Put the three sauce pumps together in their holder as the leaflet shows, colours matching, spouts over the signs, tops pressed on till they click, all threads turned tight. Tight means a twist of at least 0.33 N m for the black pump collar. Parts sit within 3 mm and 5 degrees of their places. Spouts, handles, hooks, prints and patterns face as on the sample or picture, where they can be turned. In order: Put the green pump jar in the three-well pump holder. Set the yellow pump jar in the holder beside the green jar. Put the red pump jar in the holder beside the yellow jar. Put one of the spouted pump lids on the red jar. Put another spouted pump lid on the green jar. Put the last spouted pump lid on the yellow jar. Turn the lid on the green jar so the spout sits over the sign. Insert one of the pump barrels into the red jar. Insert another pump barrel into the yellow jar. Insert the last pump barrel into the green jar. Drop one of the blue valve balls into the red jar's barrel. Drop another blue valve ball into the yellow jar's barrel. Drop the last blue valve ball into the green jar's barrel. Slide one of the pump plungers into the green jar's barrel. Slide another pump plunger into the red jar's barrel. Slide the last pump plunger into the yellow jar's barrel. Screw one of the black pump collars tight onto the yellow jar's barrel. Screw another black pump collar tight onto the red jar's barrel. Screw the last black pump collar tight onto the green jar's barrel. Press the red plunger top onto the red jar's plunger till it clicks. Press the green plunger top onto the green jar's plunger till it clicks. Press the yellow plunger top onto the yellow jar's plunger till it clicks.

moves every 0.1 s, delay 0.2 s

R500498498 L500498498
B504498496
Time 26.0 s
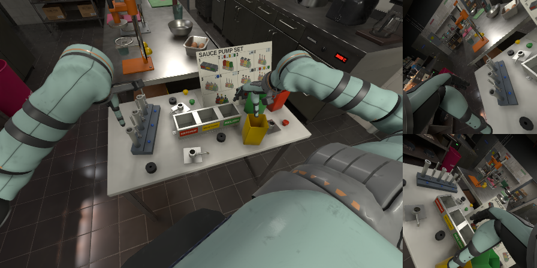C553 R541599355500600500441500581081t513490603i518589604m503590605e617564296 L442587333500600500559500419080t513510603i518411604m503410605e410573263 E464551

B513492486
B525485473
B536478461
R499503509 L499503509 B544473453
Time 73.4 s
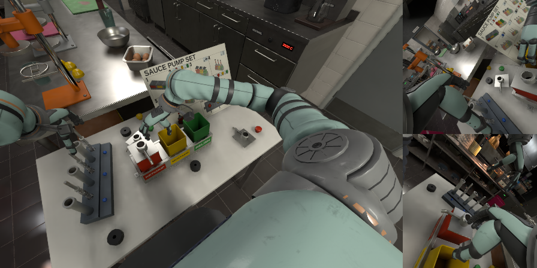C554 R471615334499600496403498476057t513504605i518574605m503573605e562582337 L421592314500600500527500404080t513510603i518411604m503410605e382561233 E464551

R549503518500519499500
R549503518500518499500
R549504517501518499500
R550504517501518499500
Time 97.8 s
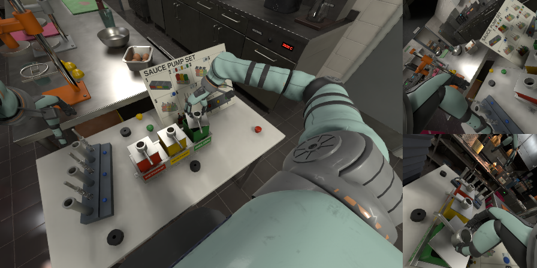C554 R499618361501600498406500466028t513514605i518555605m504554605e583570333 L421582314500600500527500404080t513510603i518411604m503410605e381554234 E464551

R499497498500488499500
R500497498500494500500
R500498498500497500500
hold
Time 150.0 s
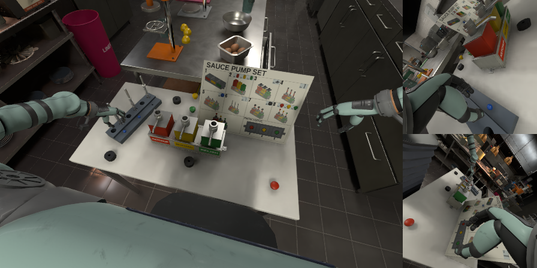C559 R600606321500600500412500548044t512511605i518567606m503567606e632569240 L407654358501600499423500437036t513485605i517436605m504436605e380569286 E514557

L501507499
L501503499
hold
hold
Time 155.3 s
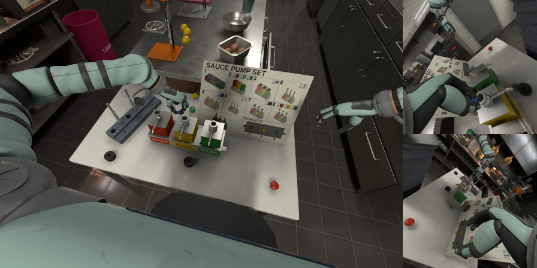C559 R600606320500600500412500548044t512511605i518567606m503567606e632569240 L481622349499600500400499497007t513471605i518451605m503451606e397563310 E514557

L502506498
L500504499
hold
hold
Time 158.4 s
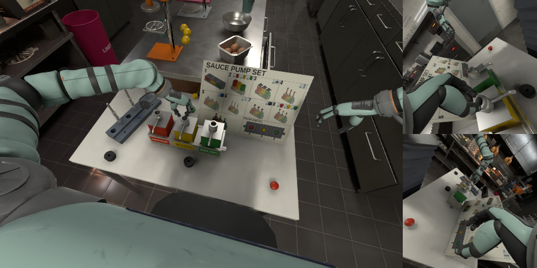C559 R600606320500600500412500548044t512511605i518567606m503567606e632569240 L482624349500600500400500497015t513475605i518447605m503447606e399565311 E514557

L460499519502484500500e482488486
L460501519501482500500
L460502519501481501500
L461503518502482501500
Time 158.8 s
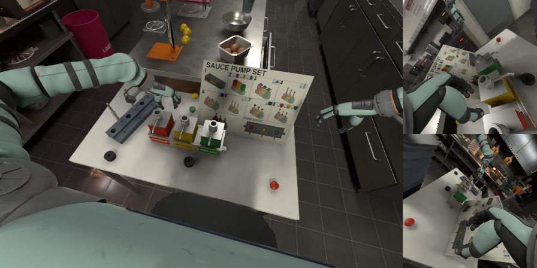C559 R600606320500600500412500548044t512511605i518567606m503567606e632569240 L467622357500600502402500479036t513485604i518436605m503436605e392560306 E514557

L461504518502482501500
L461506519502481501500
L462510518502481501500
L464513518501482501500
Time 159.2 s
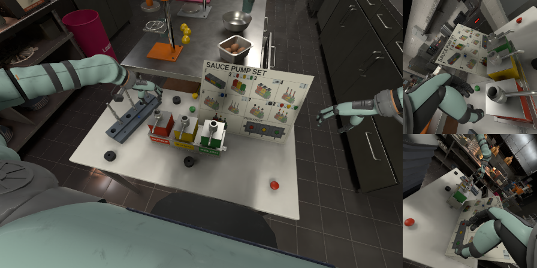C559 R600606321500600500412500548044t512511605i518567606m503567606e632569240 L450624366498600503412500453037t513486604i518436605m503436605e387557300 E514557

L465517517501482501500
L468522516502482502500
L472528513502482502500
L476532511501482502500
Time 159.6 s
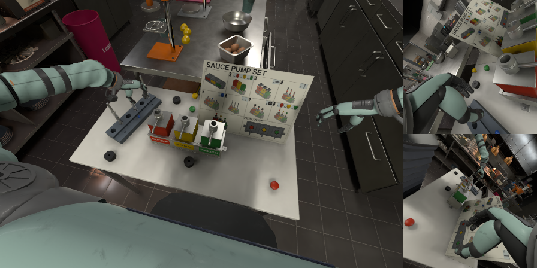C559 R600606321500600500412500548044t512511605i518567606m503567606e632569240 L433630374496600504429500430037t513486604i518436605m503436605e385558298 E514557

L482537508501485501500
L489540506501489501500
L494536503501493501500e513522507
L498530500
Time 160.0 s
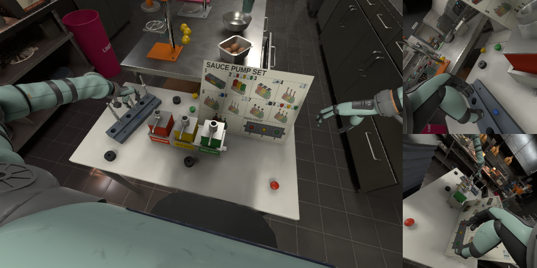C559 R600606321500600500412500548044t512511605i518567606m503567606e632569240 L422645380494600504449500414037t513486604i518436605m503436605e388566299 E514557

L501522499
L501515499
L501508499
L501503499
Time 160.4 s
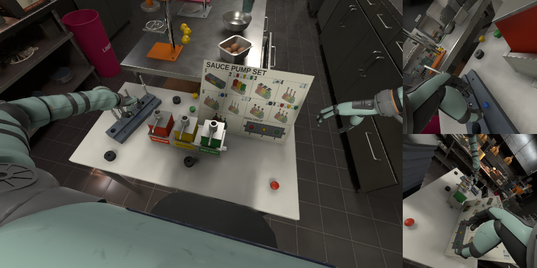C559 R600606320500600500412500548044t512511605i518567606m503567606e632568240 L421659381493600504455500411037t513486604i518436605m503436605e392574301 E514557

hold
L500499499
hold
hold
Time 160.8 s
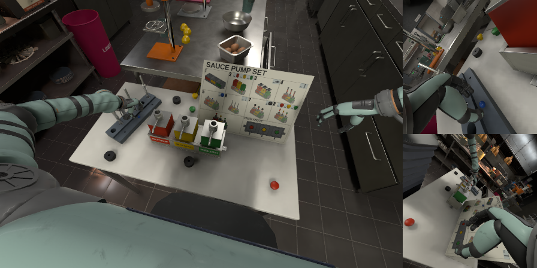C559 R600606320500600500412500548044t512511605i518567606m503567606e632568240 L421662381492600504455500411037t513486604i518436605m503436605e394576302 E514557

hold
hold
hold
L501498498
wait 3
L500499499t500495500i500505500m500505500
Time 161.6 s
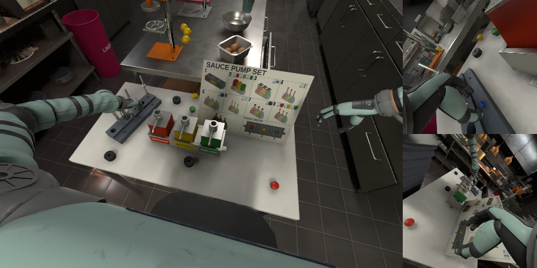C559 R600606320500600500412500548044t512511605i518567606m503567606e632568240 L421661380492600504455500411037t513486604i518436605m503436605e394576302 E514557

L500500499
L500504499i500505500
L500508499t500496500i500505500m500505500
L500511499i500505500
L499511499t499497500i500505500m500505500
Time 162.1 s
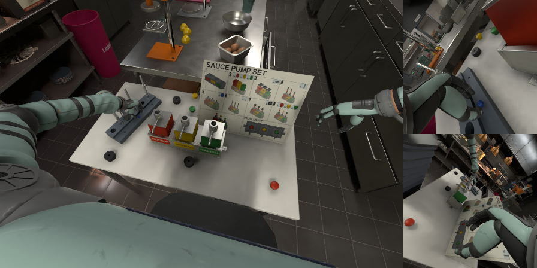C559 R600606320500600500412500548044t512511605i518567606m503567606e632568240 L421663380493600504455500411028t513481604i518441605m503440605e394577302 E514557

L500508499t499497500i500505500m500505500
L500504499t500497500i500505500m500505500
Lt500496500i500505500m500505500
Lt500496500i500505500m500505500
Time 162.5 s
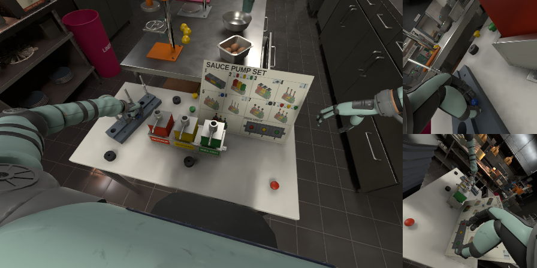C559 R600606320500600500412500548044t512511605i518567606m503567606e632568240 L421668380493600504455500411018t513478604i518447605m503446605e397580302 E514557

Lt500496500i500506500m500505500
Lt500496500i500506500m500505500
Lt500501500i500503500m500501500
Lt500496499i500503498m500501499
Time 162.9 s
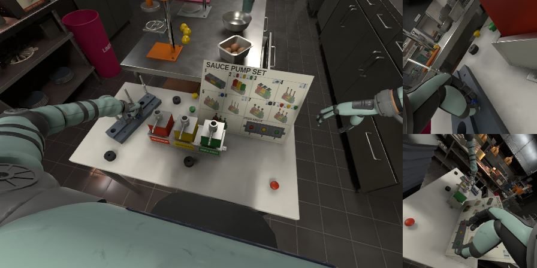C559 R600606321500600500412500548044t512511605i518567606m503567606e632568240 L421668381493600504455500411010t513474604i518452606m503452605e397581302 E514557

L500500498t501492497i499505497m501502498
hold
Lt501492498i499506498m500503499
hold
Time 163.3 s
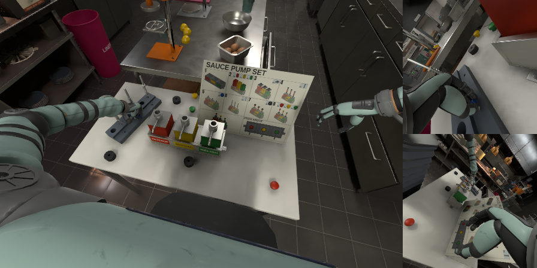C559 R600606320500600500412500548044t512511605i518567606m503567606e632568240 L421668381492600504455500411008t513473604i518454605m503452605e397581302 E514557

L499494499
L499488499
L500477499t500495499i500504499m501502499
L501467499
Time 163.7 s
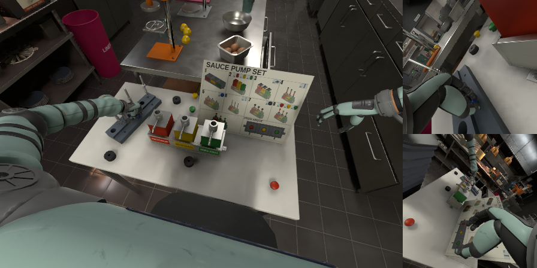C559 R600606320500600500412500548044t512511605i518567606m503567606e632568240 L421667380492600504455500411007t513473604i517454605m503453605e396580302 E514557

L502457498t500494499
L504450497500502500500t500492498
L509450495500505500500i500504498m500503499
L516453492499508500500t501491498i500505498
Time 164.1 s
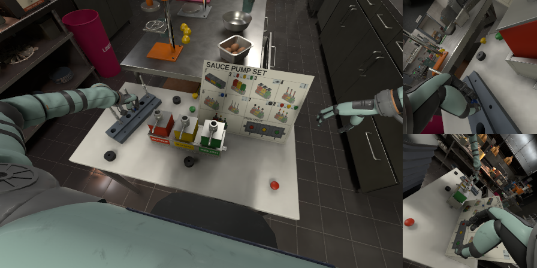C559 R600606320500600500412500548044t512511605i518567606m503567606e632568240 L421651380492600504455500411008t513474604i518454606m504452605e391571301 E514557

L524459488499511500500
L532464485500514499500t501492498
L539470483500517499500
L544476481499518500500e503490505
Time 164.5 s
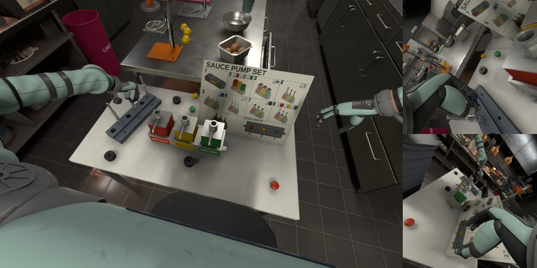C559 R600606321500600500412500548044t512511605i518567606m503567606e632568240 L429633377492600505443500418007t513473604i518454605m504452605e386559298 E514557

L547482479499518500500e507493510
L549487478500518499500e509500511
L550490478500518499500
L549492478499517500500
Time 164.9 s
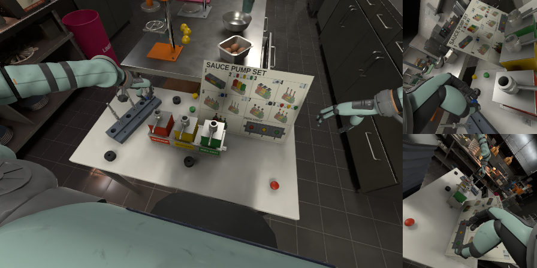C559 R600606321500600500412500548044t512511605i518567606m503567606e632568240 L449623368494600507423500436007t513473604i518454605m504452605e386554300 E514557

L549495478499517500500t501495499i499503499
L549495478500517499500
L548495478500518499500t501495498m500503499
L548495478500518500500
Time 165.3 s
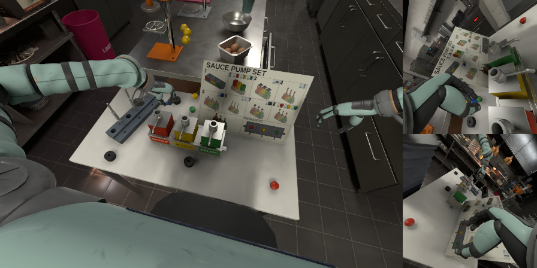C559 R600606321500600500412500548044t512511605i518567606m503567606e632569240 L471621359496600508409500458008t513473605i518454605m504452605e392557306 E514557

L548496478500517500500
L548498479500516499500
L545499480500513499500
L540501482500510500500
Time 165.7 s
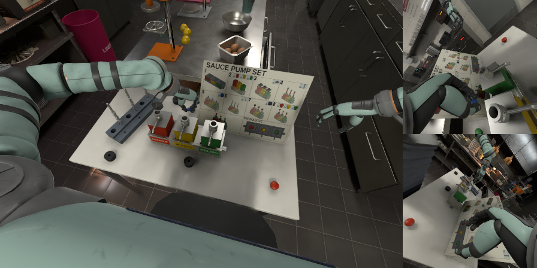C559 R600606321500600500412500548044t512511605i518567606m503567606e632569240 L493620350498600509401500484008t513474604i518454605m504453605e403561314 E514557

L532505485500507500500
L525507487
L515508492500501499500
L507508496
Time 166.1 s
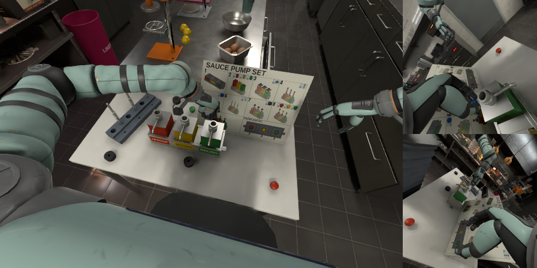C559 R600606320500600500412500548044t512511605i518567606m503567606e632569240 L509622343499600509400499498008t513474604i518454605m504453605e415566321 E514557

L502506497
L499503498
L499501499
hold
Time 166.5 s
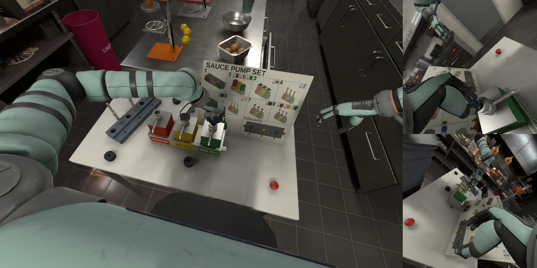C559 R600606320500600500412500548044t512511605i518567606m503567606e632569240 L513625341500600509400500498008t513474604i518454605m504453605e420569322 E514557

hold
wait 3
L497499500
hold
hold
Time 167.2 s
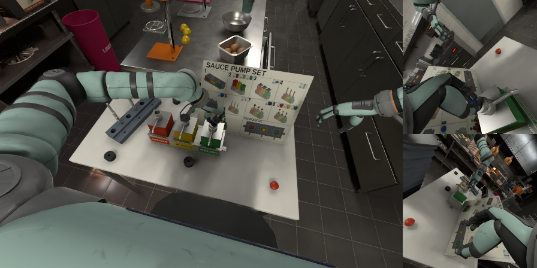C559 R600606320500600500412500548044t512511605i518567606m503567606e632569240 L513626341500600509400500498008t513474604i518454605m504453605e420570321 E514557

hold
L500499498
L501500498
hold
L500500499
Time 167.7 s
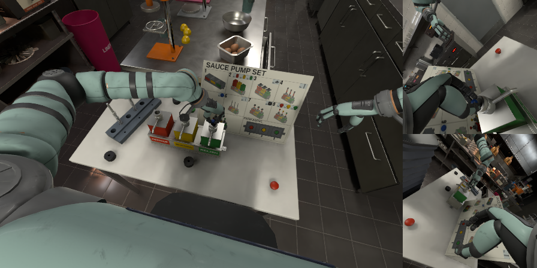C559 R600606320500600500412500548044t512511605i518567606m503567606e632569240 L513626341500600509400500498008t513474604i518454605m504453605e419570321 E514557

L500501499
L499502499
L499501499
L499501499t499494499i500503499
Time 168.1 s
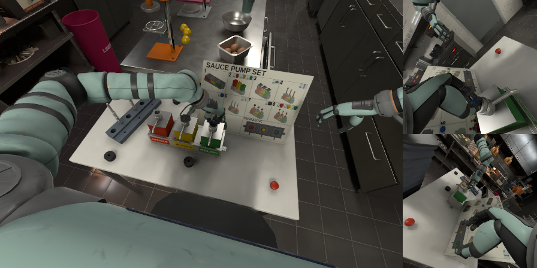C559 R600606320500600500412500548044t512511605i518567606m503567606e632569240 L513627341500600509400500498008t513474604i518454605m504453605e420570321 E514557

hold
hold
hold
Li499502499m500503498
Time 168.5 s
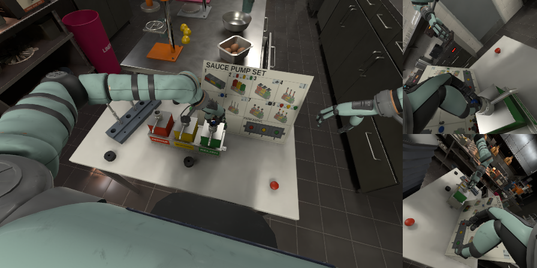C559 R600606320500600500412500548044t512511605i518567606m503567606e632569240 L513628341500600509400500498008t513474604i518454605m503452605e420571321 E514557

Lt500499500i500496501m500500499
Lt500511502i501485503m500489502
Lt500526501i501474502m500476503
Lt500532499i501469500m502466501
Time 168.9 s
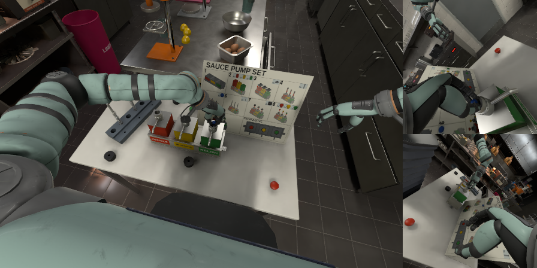C559 R600606320500600500412500548044t512511605i518567606m503567606e632569240 L513628341500600509400500498009t513474605i518453606m503452605e420571321 E514557

Lt501525498i501472497m502468498
Lt501515498i501481496
Lt500508498
hold
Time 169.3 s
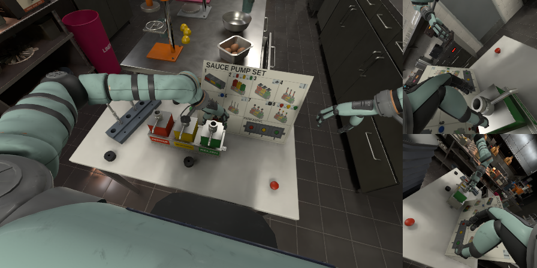C559 R600606320500600500412500548044t512511605i518567606m503567606e632569240 L513628341500600509400500498070t513503605i519420607m505420607e420571321 E514557

hold
L498493499t500495501i500502501m500502500
L496487500t500488501i500508501m500508500
L489485504500499500500t500485501i500512501m500512500
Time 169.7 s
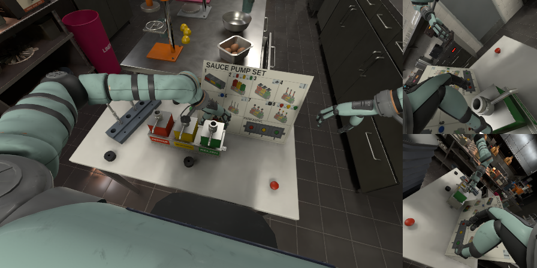C559 R600606320500600500412500548044t512511605i518567606m503567606e632569240 L513628341500600509400500498080t513510603i520411604m505411605e420571321 E514557

L481485509500498499500t500488500i500512500m500512500
L470486514499495498500t500490500i500511500m500512500
L460489519499491498500t500488500i500511500m500512500
L454493521499488497500t500494500i500511500m500512500
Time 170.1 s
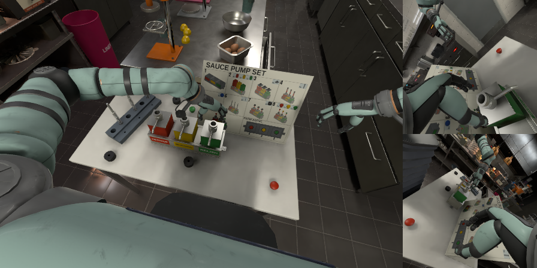C559 R600606320500600500412500548044t512511605i518567606m503567606e632569240 L509622343500600509400501497061t513496605i520423606m505422605e416567321 E514557

L453495522500485495500t500495500i500510500m500510500
L452497522500484495500t500496500i500505500m500505500
L452499523500484496500i500503500m500503500
L453499523501484496500t500501500m500501500
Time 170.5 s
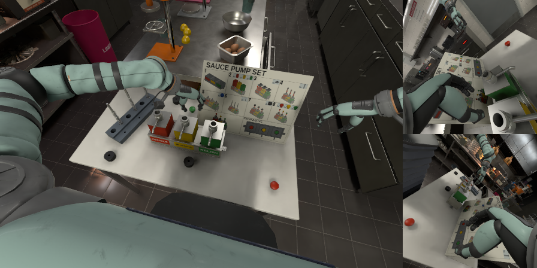C559 R600606320500600500412500548044t512511605i518567606m503567606e632569240 L490619353504600508402506479039t513487605i520436606m505436605e401563313 E514557

L453499522501484495500t500497499i500503499m500504499
L453499522501484495500t500498500i500501500m500501500
L454499522501484496500
L455499521502484496500i500499500e488492487
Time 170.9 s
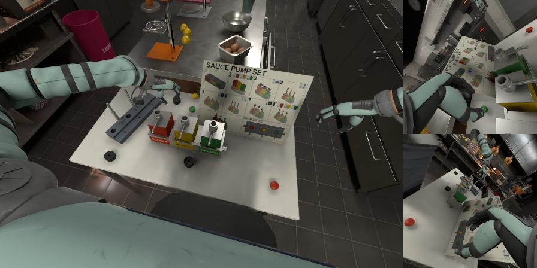C559 R600606321500600500412500548044t512511605i518567606m503567606e632569240 L469619363509599510411513456033t513485605i520439605m505439605e390560304 E514557

L455499521502484496500
L455499521502485496500
L455499521503485496500
L456500521503485497500
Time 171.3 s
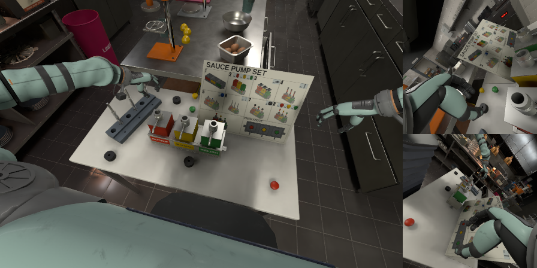C559 R600606321500600500412500548044t512511605i518567606m503567606e632569240 L449619374513598515426520436030t513482605i520439605m505439605e385557298 E514557

L457501521503485497500
L459503519503487497500
L463505517502490498500
L469507515502494499500
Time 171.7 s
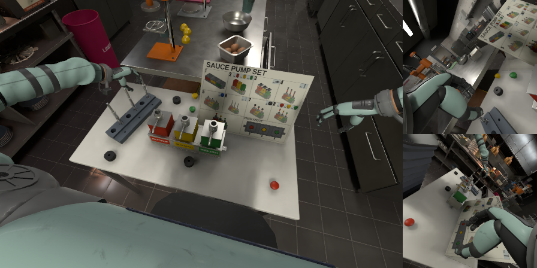C559 R600606321500600500412500548044t512511605i518567606m503567606e632568240 L430619384515596522444526421030t513482605i520439605m505439605e382558294 E514557

L476509511501497500500
L485509507
L492508503501499501500
L497506501
